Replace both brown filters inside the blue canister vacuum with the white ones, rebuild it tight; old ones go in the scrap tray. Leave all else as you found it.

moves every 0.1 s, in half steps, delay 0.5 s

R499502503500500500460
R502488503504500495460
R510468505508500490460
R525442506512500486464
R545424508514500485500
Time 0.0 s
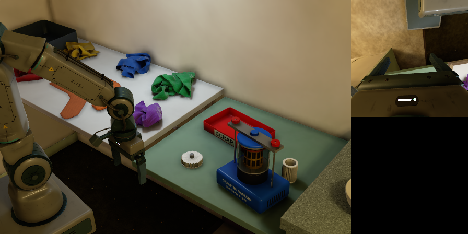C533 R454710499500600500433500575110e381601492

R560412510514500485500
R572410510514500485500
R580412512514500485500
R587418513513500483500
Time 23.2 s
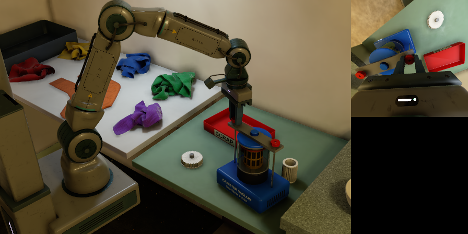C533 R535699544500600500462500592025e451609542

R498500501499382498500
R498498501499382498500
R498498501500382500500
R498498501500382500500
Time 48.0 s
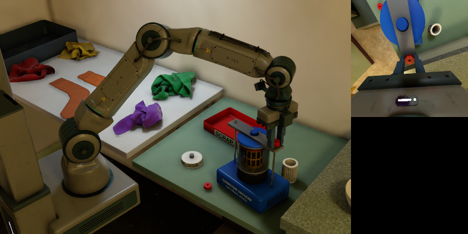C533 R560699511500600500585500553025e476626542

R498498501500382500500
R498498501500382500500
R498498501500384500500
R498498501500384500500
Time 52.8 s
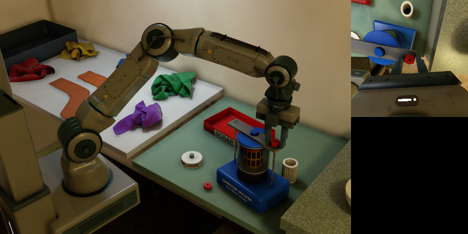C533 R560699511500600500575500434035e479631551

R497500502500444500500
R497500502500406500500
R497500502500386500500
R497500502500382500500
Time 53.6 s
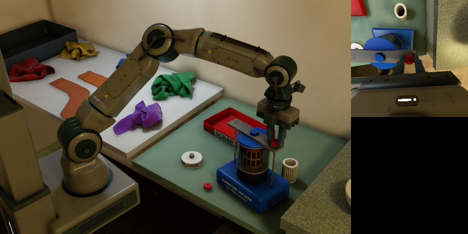C533 R560699511500600500569500428025e480632552

R498500501498382501500
R498500501498382501500
R498500501500382500500
R498500501500382500500
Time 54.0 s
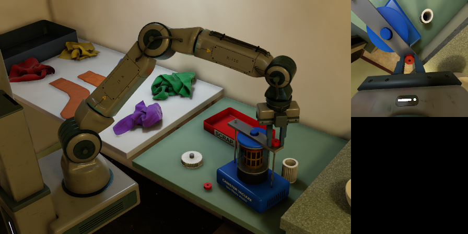C533 R560699511500600500600500504025e478628547

R498498501500384500500
R498498501500384500500
R498498501500382500500
R499498503500382500500
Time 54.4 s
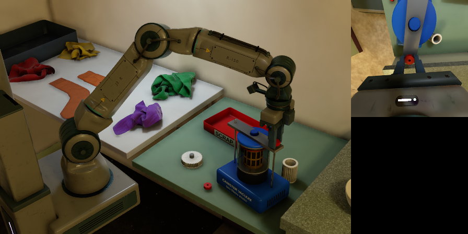C533 R560699511500600500556500583025e476625541

R499498503500382500500
R499498503500384500500e507504477
R498498501499384498500
R498498501499382498500
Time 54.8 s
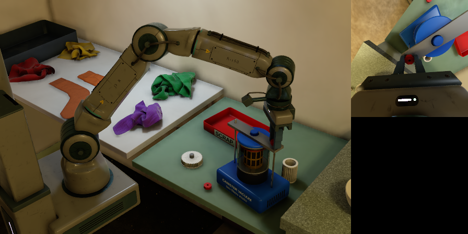C533 R560699511500600500487500599025e474623535

R498498501500382500500
R498498501500382500500
R498498501499382498500
R498498501499384498500
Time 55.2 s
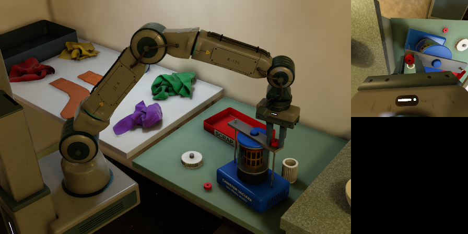C533 R560699511500600500412500547025e474622530

R498498501500384500500
R498498501500390500500
R497498502499428498500
hold
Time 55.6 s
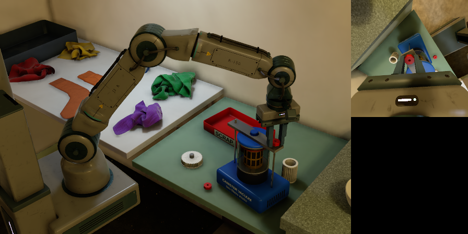C533 R560699511500600501406500466025e473621525

R497498502500496500500
hold
hold
R498498501500504500510
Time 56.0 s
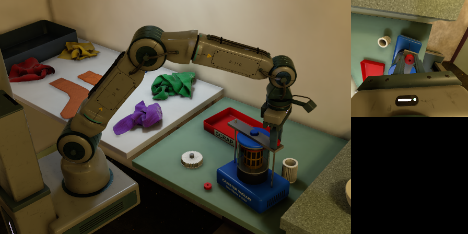C533 R560699511499600500458500409025e473621520

R498498501500512500500
R497500502500548500500
R498502504500584500500
R497502502500604500500
R499502503500606500500
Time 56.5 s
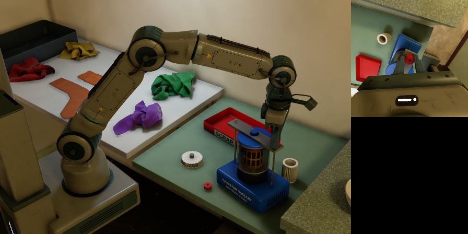C533 R560699512500600500463500407025e472621520

R498502501500606500500
R498502501500608500500e515512524
R497502502500608500500
R498502504500606500500
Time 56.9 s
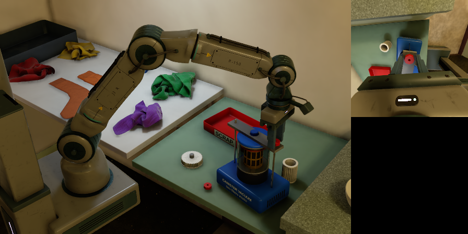C533 R560698511500600500435500424035e473621521

R498502501500606500500
R498502501500608500500
R498502504500608500500
R498502504500600500500
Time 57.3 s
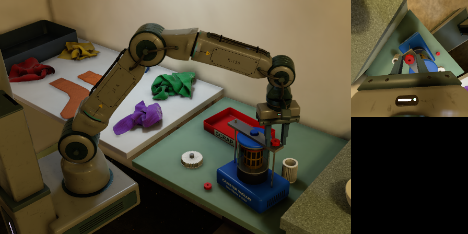C533 R560698511500600501400500500035e473621526

R498502501500568500500
R498502501500530500486
R498500501500504500500
R497500502500488500500
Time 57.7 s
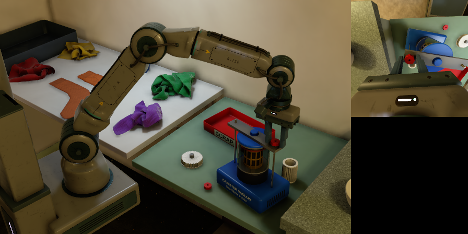C533 R560699511500600500427500569035e474622531

R497500502500452500500
R497500502500416500500
R498500501500396500500
R498500501500392500500
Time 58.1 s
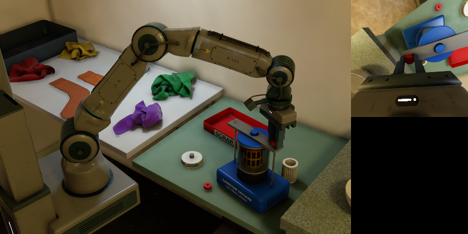C533 R560699511500600500460500592025e474623534

R498500501500390500500
R498500501497390499500
R498500501499392498500
R498500501500392500500
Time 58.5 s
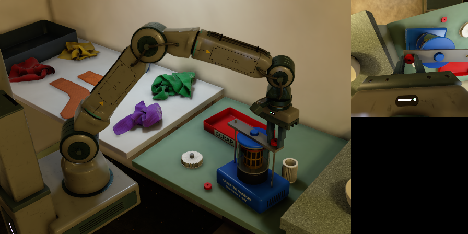C533 R560699512500600500427500568025e474622532

R498498501500392500500
R498498501500392500500e509508480
R498496501499392498500
R498498501499398498500
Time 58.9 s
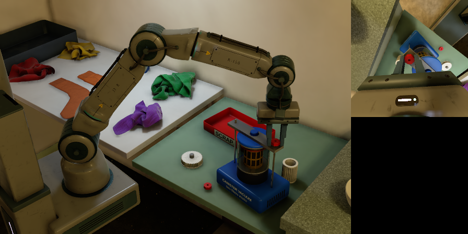C533 R560699512500600500400500497025e473621527

R498498501500434500500
R498500501500474500500
hold
hold
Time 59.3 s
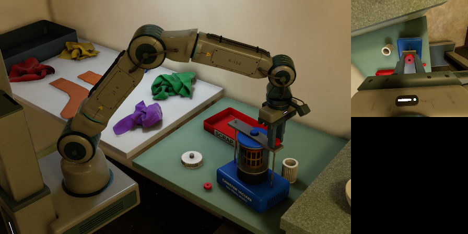C533 R560698511500600501430500428025e473621523

R498496501
R498490501
R498482501
R496478500
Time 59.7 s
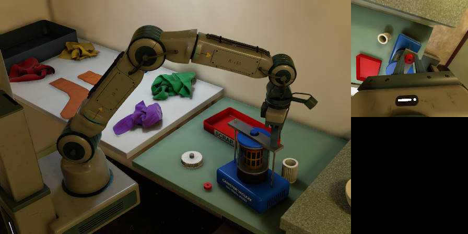C533 R560698511500600500463500407025e472621520

R481470500
R461466498500502500500
R432474497500508500500
R409488497498512501500
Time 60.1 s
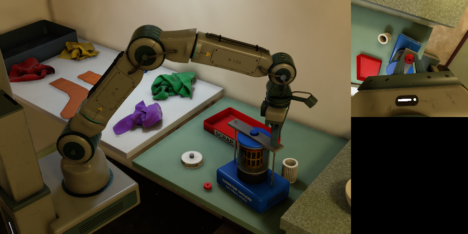C533 R560697511500600500463500407025e472621520

R397510504498514501500
R396528514500516500500
R403548521501518502500
R409558527501518502500
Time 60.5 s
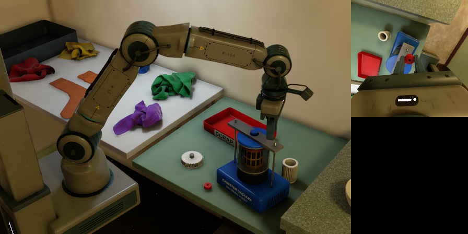C533 R555690511500600500462501408025e468618520

R419566533500518500500
R424572537500518500500
R432578539500518500500
R439582542500518500500
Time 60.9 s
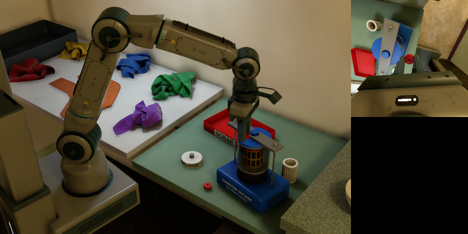C533 R534693512501600500452500412025e451608522

R444584543500518500500
R448588546500518500500
R453590545501518502500
R458592546500518500500
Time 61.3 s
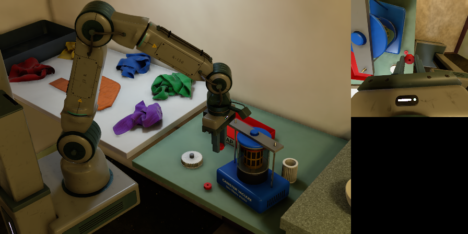C533 R518707518500600500441500420025e440605524

R461592547500518500500
R465592547500516500500
R472586543500512500500
R480576536500508500500
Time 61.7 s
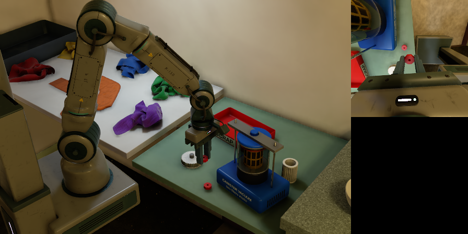C533 R507724527500600500431500428025e441605526

R488558523
R495540510
R497520502
hold
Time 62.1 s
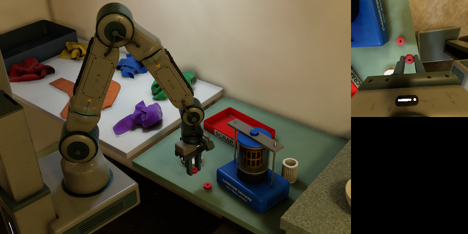C533 R500741535500600500423500436025e451608531

hold
hold
R501502502
R501506502
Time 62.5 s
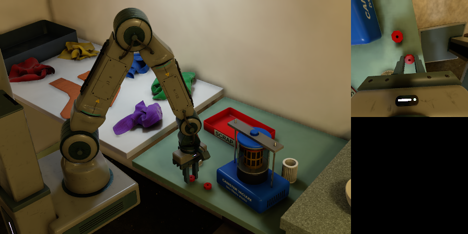C533 R497754540500600500421500439025e461614535

R499510503
R498512501
R498514501
R498514501
R498502501
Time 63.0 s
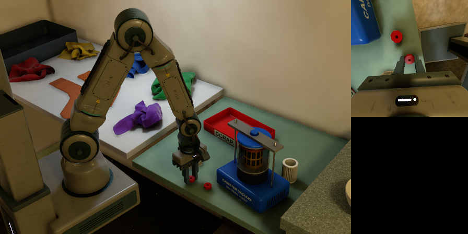C533 R497754540500600500421500439025e462614535

hold
hold
hold
hold
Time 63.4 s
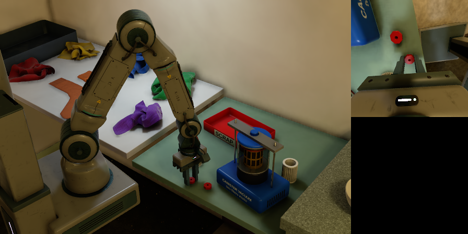C533 R497756540500600500421500439025e464615535

hold
R499502503500500500512
hold
hold
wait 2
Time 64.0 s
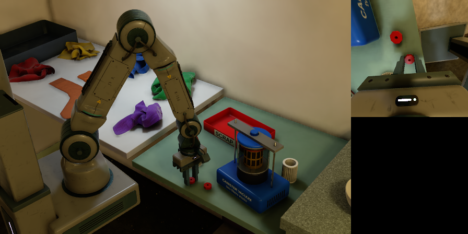C533 R497756540500600500421500439025e463615535

hold
R498494501
R498486501
R497478502
R498472501
R504454500500504500500
R511436498500512500500
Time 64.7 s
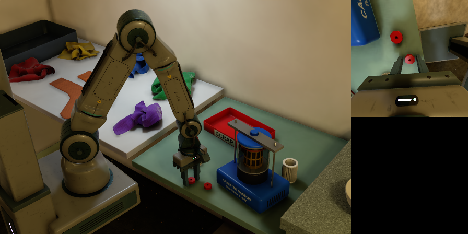C533 R497756540500600500421500439037e464615535

R519418496500530500500
R524406493500548500503
R530400491500560500500
R534400491500564500500
